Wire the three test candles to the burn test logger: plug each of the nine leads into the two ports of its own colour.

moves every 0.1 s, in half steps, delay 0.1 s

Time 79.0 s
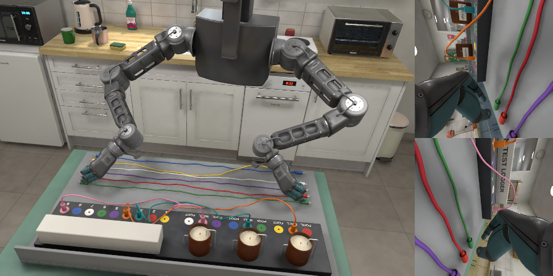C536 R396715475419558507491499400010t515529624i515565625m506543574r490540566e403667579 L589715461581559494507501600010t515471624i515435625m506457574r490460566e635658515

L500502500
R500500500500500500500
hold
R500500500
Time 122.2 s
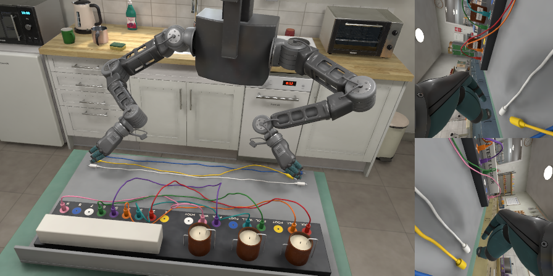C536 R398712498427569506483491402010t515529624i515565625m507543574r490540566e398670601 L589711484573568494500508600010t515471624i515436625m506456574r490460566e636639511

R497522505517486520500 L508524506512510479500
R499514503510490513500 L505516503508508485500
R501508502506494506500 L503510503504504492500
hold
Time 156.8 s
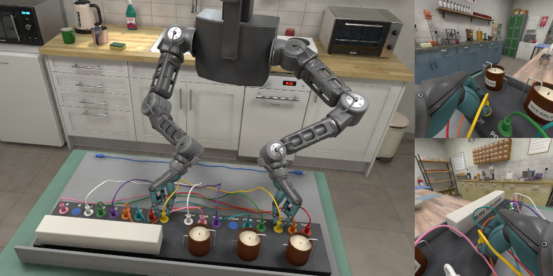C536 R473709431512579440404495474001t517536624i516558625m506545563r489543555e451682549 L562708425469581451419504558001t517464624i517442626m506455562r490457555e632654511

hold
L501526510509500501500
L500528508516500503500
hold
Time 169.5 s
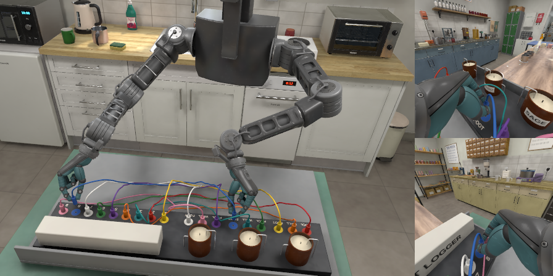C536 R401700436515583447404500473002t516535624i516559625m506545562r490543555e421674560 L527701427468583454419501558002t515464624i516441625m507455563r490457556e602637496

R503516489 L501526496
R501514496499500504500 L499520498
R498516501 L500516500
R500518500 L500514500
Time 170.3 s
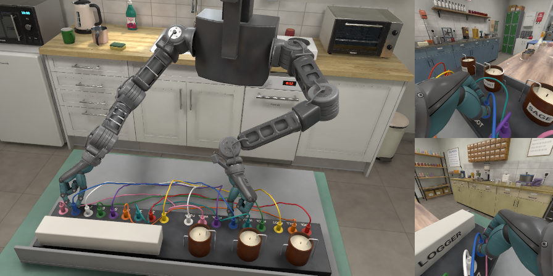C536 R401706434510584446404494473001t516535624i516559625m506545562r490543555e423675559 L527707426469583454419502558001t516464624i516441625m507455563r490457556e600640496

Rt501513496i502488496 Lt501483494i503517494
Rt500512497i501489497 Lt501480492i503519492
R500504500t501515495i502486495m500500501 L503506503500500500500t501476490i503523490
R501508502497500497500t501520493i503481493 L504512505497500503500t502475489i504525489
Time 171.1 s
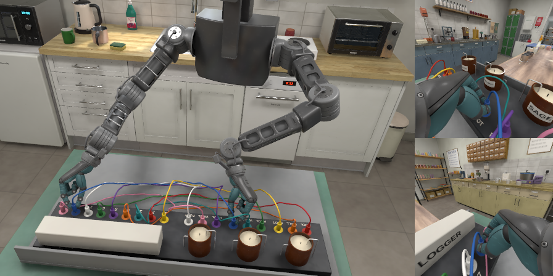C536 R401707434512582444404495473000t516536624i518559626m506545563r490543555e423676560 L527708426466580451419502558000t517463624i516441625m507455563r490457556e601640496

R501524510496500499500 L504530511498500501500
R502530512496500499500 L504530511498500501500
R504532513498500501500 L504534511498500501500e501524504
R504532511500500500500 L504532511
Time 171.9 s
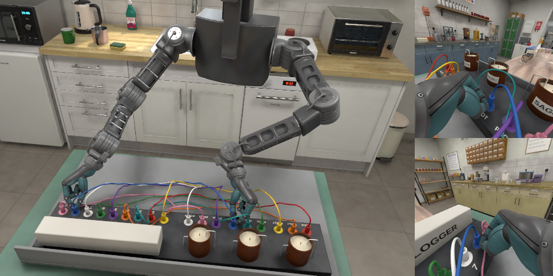C536 R400712436511580441404494474000t515545621i516554624m506545563r490543555e422679563 L528712428466578448418503558000t516455621i517446624m507455563r490457556e602644497

R502500499i498512501 L498502501t499514503
R499496503500500500500i498513502 L501496502t499514502m499500502r500500504
R495482504t499490502i499510502r500499505 L501484502500500500500t498513502i499493501
R496468501502500499500t499494501i499506501m500500502e489486497 L500474500502500499500t498510501m500500502
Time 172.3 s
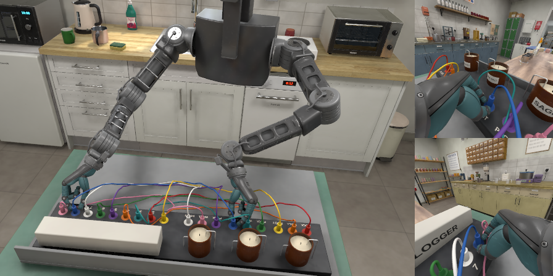C536 R401711436511580441404494474007t516532624i515565625m506544571r490541563e422679564 L528712429466578448419503558005t516467624i516438626m506456572r490459565e603644497

R496470489505500494500t499498500m500500502e495478483 L497476490508500500500t499502500i499499500m500500502
R498484480509500489500t500501500i500501500m500500502 L493486483514502498500t500498500i500501500
R499498484i500499500m500500502 L494496487
L496500495504500499500
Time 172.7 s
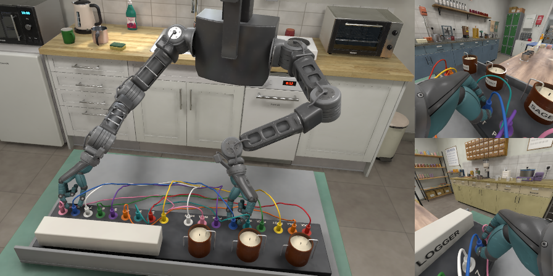C536 R400707434515582444404500474011t515529624i515568626m506544573r490540566e422676561 L527708427466582453419500559010t515471624i515436626m506457574r490460566e603642497

Ri500498500 Lt500499500
hold
Ri500498500
hold
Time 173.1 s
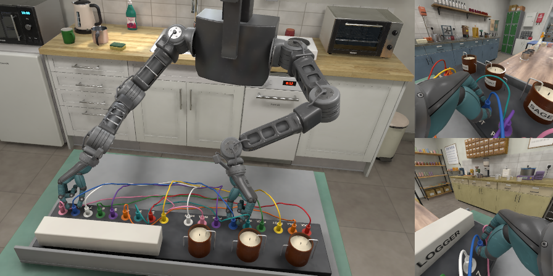C536 R400707434515582445404500474009t515530624i515565626m507544574r490540566e422675559 L527708427467582454419500559009t515470625i516437626m506457574r490460566e602642497

R500500500i500498500
L500498500
R503494497 L498488494
R505490494t500505500i501494500 L497478490t500495500i500506500
R502490493 L498482492
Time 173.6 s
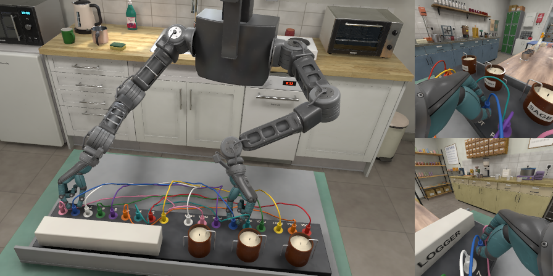C536 R400707434515582445404500474008t515530625i515563626m507544574r490540566e422675559 L527707426467582454419500558008t515470625i516437626m506457574r490460566e602642497

Rt500505500i501494500 L499492496t500495500i501507500
Rt500505500i501494500 Lt500495500i501507500
Rt500505500i501494500 Lt500497499i501504499
Rt500505500i500499500 Lt500491498i501510497m500500498r500500498
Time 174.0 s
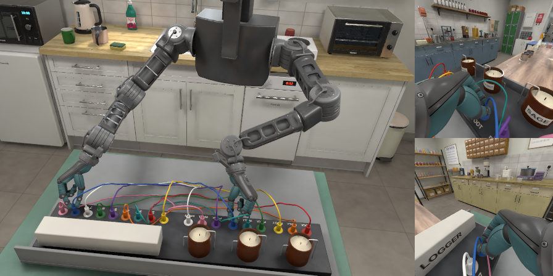C536 R400706433515582444404500474000t515536625i516556626m506544574r490540566e423674558 L527705425467582453419500559001t515465625i516443627m506457574r490460566e602641496

Rt500505499i500493498r500500499 Lt501489497i502512496m500500497r500500497
Rt500509497i501489496m500500497r500500497 Lm500500497
Rt501510497i502489497 Lt501487497i502509497m500500497r500500497
R503504501t501512496i502489496m500500497r500500497 L501504502t501485496i502510496m500500497r500500497
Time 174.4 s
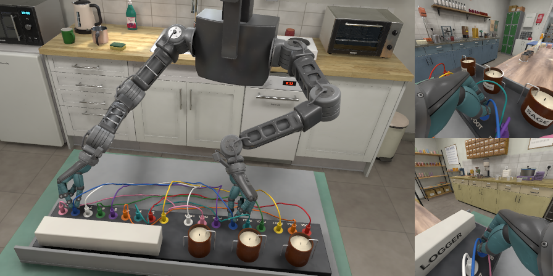C536 R400705433515582444404500474000t515536625i516553626m506544573r490540564e422674558 L526705425467582453419500559000t515465625i517449626m506456571r490460564e602641496

R503508503t501513496i502488496m500500497r500500497 L501508504t501484496i502512496m500500497
Rt501514496i502486495m500500497r500500497 L501510504t501482495i502513495m500500497r500500497
R501510504502500499500t501514496i502485495m500500497r500500497 L502510506i501514495m500500497
Rt501515495i502484494m500500497r500501497 L504510505m500500497r500499497
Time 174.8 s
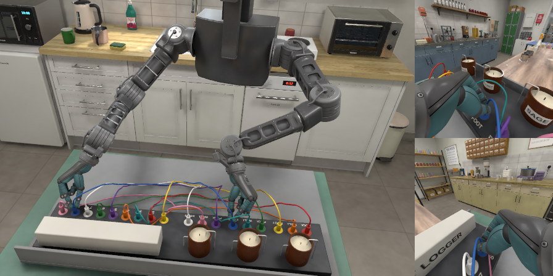C536 R401706433515582444404500473000t515538625i517554626m507544569r490540561e422675559 L526705426466582453419500559000t516463625i519447626m506456567r490460560e602641497

Rm500500497 Lm500500497r500499497
R501512504m500500497r500501498
Lm500499498r500499498
Rm500501497r500501498
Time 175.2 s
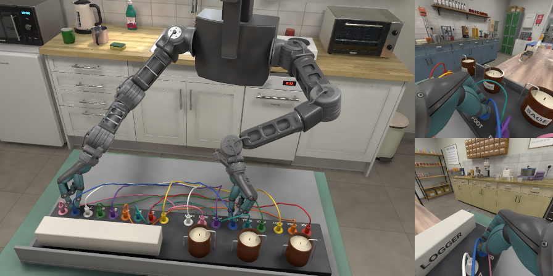C536 R400706433515582444404500473000t515537625i516553626m507544565r490541558e422675559 L526705426466582453419500559000t516464626i517448626m506456564r490458557e602641497

R502516506 L504516505
R502520508 L502522508
R503524510r500501499 L503526510
R503526510 L504530511e498504501
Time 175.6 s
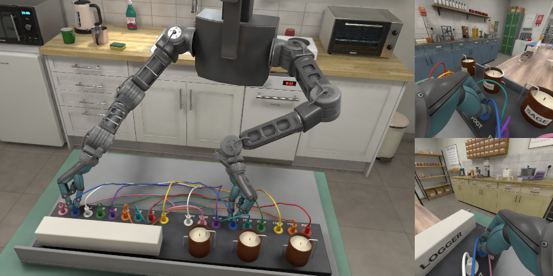C536 R400706433515581444404500473000t515538625i516554626m507545563r490542556e422675559 L526705425466581452419500559000t516464626i517448626m506455563r490458556e602641497

R503526510
L504530511
hold
hold
L504534513
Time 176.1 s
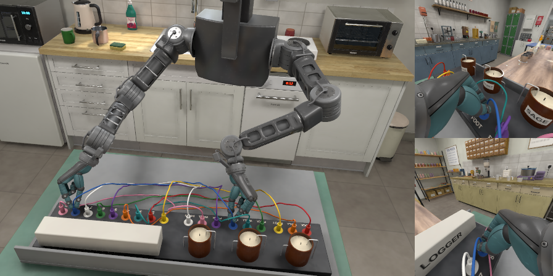C536 R400706433515581444404500473000t515538625i516554626m507545563r490543556e422676559 L526705425466581452419501558000t517464626i517448626m506455563r490458556e602641497

L504538513
hold
R504526511 L504538513
hold
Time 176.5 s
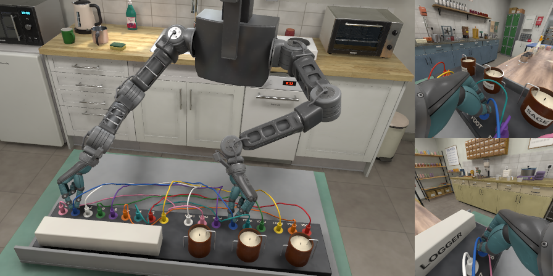C536 R400706433515581444404500473000t515538625i516554626m507545563r490543556e422676559 L527705425466581452419501558000t517464626i517448626m506455563r490458556e602641497

hold
L503542516
L503546516
L500542515
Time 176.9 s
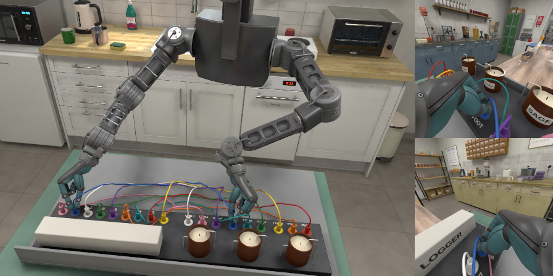C536 R401706433515581443404500473000t515538625i516554626m507545563r490543556e422676560 L527706426466581452419501558000t518464626i517448626m506455563r490458556e602641497

L501546516
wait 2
R504530511 L499546517
R504534513
hold
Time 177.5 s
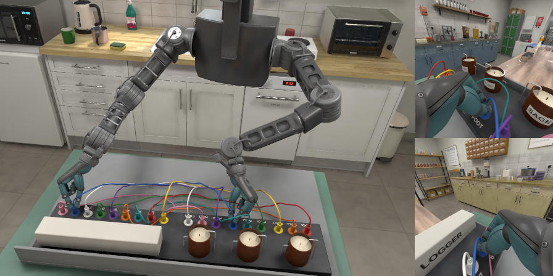C536 R400706433515581443404499473000t515538625i516554626m507545563r490543556e422676560 L527706425466580451419501558000t518464626i517448626m506455563r490458556e603642497

L501544516
R503522510504500499500 L500532513506502498500
R502512506 L501518510504500499500
R501506504 L502510506502500499500
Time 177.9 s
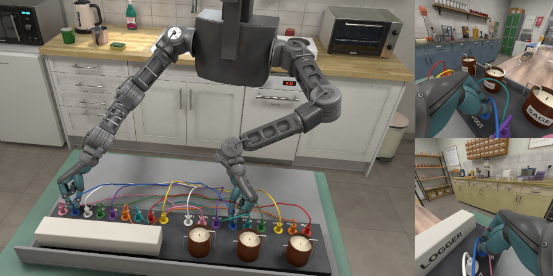C536 R400706433515581443404500473000t516538625i516554626m507545563r490543556e422676560 L527706425466580451419500558000t518464626i517448626m506455563r490458556e603642497

R501502502502500499500 L501504504
R501500502 L503498501500500500500
R500496500t501514495 L502492499r500499500e497490499
Rt501509497i502490497m500499503r500499502 L499492498t498488496i501508497m500500502r500500502
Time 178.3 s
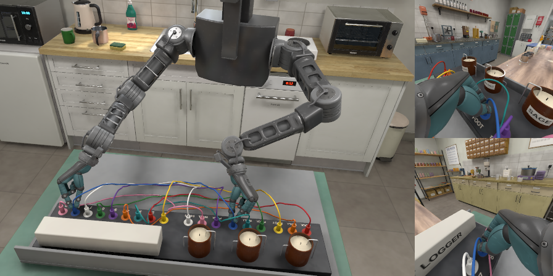C536 R400706433516581444404500473000t515538625i516554626m507545563r490543556e423675559 L527706426466580451419500558000t517464626i517448626m506455563r490458556e603642497

R502498499t500500499i500501499m500499506r500498506 Lt498498498i499497500m500501507r500501505
R502498499498500501500t500493499i499508499m500497509r500499507 Lt499505499i499489500m500501509r500500507
Rt501493500i499510499m500499508r500500507 Lt500506499i499487500m500500506r500502508
R500502500t501493500i499511498m500500506r500499505 Lt500506499i499488499m500500505r500501505
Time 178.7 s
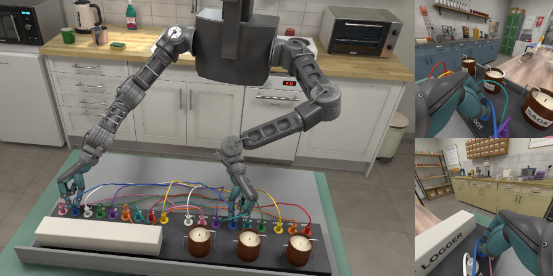C536 R401705433516581444404500473000t515535624i516557626m507542570r490541562e423674559 L527705425466580451419500558001t515466625i516444626m506457571r490458562e602641497

Rt500497500m500501502 Lt500503499i499495499m500500502r500502503
Ri499506499m500501501 Lm500500502
Li500501500r500500501
Ri499502500 Lt500500501
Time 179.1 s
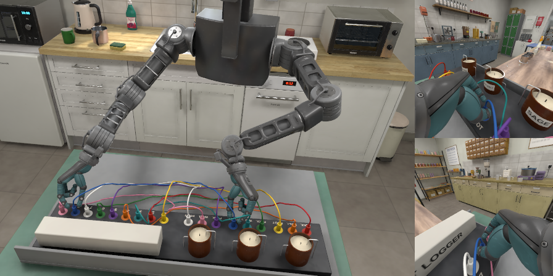C536 R401705433516581444404500473009t515530624i515565624m507543574r490540566e423675559 L527705425466580451419500558009t515470624i515436625m506456574r490460566e603640497

R501498502t500501500i499502501 L499500503i500499500
R500480506i500500501 L502482508t500496499i500504499m500500499r500500499
R497458511501498502500t500499500i500499501 L506458513t501493498i501506498m500500498r500500498
R493430517507494508500t500503499i501500500 L511432515504504492500t500495499i500504499m500500499e519460500
R494414521513490515500t501508498i501495499m500500498r500501498 L514418517509510482500t500501501i500498501r499500500
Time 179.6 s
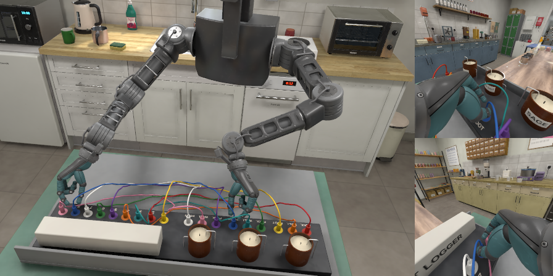C536 R401701434515581444404499473009t515531624i515566625m507544574r490540566e421674560 L528701427466580451419501558004t515467623i516440624m506456573r490460565e604639497

R496410520517486520500t500501500i500499500m499500500r500500501 L511412515513514473500t499506501i499495501m500500502r500500501
R497422518519484521500t500503499i500496499m500500499r500500499e474460496 L511424515514514471500i499495501
R498446513516486518500t499494501i499502501m500500501r500500501 L506444513512512477500
R496466508512490513500t500495501m500500501 L504466507508508485500
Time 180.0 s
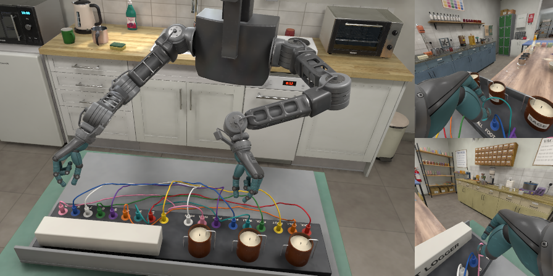C536 R399685439509588454407491464004t515534623i516563625m506544573r490540565e416668560 L531685431475588460425509565008t515470624i515437625m506456574r490460565e607629497

R501488504r500500501 L503486503504504492500
L501496502
hold
hold
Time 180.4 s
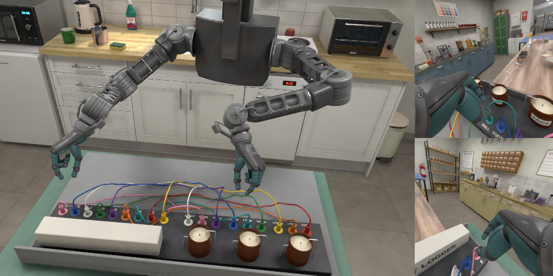C536 R399680440506591459410487459010t515529624i515565625m506544574r490540566e415665559 L531680432480591464428511568010t515471624i515436625m506456575r490460566e607626497

R500500500
hold
R495498506t500488500i500511500 L508500504t500512500i500487500
R488496514i500512500 L523496512e521490506
R475490529 L545490524e544486513
R464484545 L570484535e570488524
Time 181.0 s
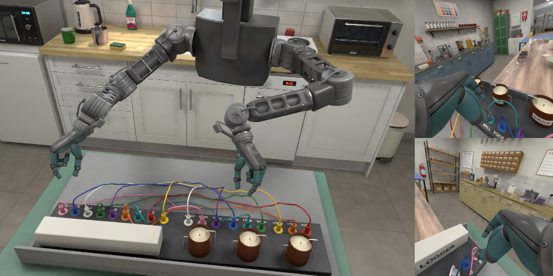C536 R398680441506591459410487459022t515521624i515573626m506544574r490540566e414665560 L533680433480591464428511568023t515479624i515427625m506456575r490460566e609626498

R454480554t500498500 L585480543e586492534
R451482559 L590482545e593496542
R454482554 L583482543e585496545
R460484546 L571484539e568494542
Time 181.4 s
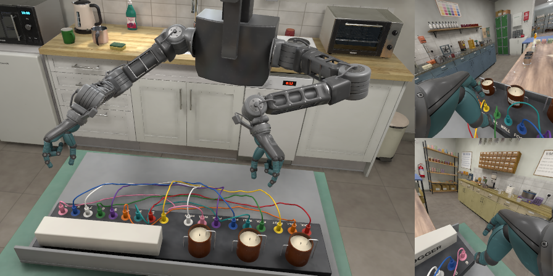C536 R389676451506591459410487459028t515517624i515577625m506544574r490540566e407665569 L549676441480591463428511568028t515483624i515423625m506456575r490460566e625624504

R469486535 L556488531e553498536
R477490528 L544492522
R481490521 L532494515
R488496514 L522496510
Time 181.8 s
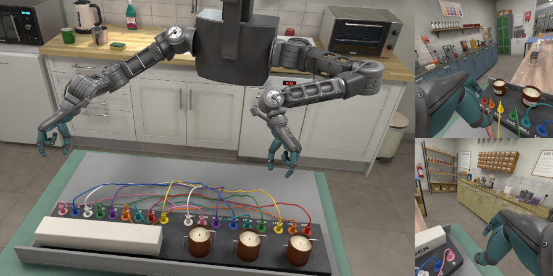C536 R382673459506591459410487459028t515517624i515577625m506544574r490540566e402664576 L561674447480591464428511568028t515483624i515423625m506456575r490460566e638623512

R492498509 L514496506
L508498504
R498498501
L500500500
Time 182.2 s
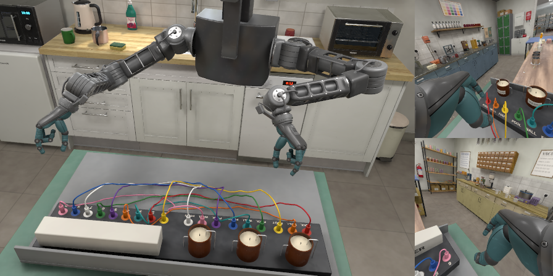C536 R381673461506591459410488459028t515517624i515577625m506544574r490540566e401664578 L564673449480591464428511568028t515483624i515423625m506456575r490460566e641624515

hold
hold
L500500500
hold
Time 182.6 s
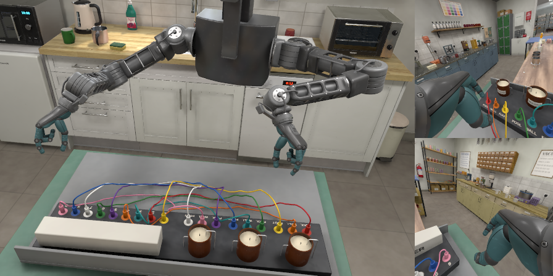C536 R380673461506591459410488459028t515517624i515577625m506544574r490540566e401664578 L564673449480591464428511568028t515483624i515423625m506456575r490460566e641624515

hold
hold
hold
hold
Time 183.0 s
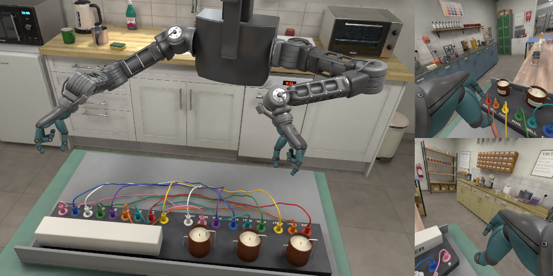C536 R380673461506591459410488459028t515517624i515577625m506544574r490540566e401664578 L564673449480591464428511568028t515483624i515423625m506456575r490460566e641624515

hold
hold
hold
hold
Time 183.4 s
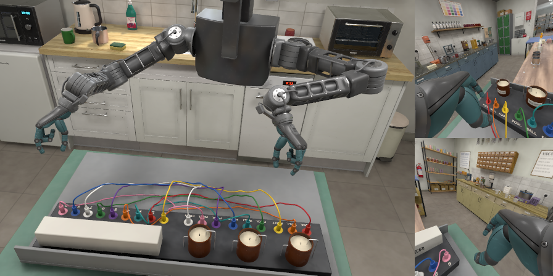C536 R380673461506591459410488459028t515517624i515577625m506544574r490540566e401664578 L564673449480591464428511568028t515483624i515423625m506456575r490460566e641624515

done
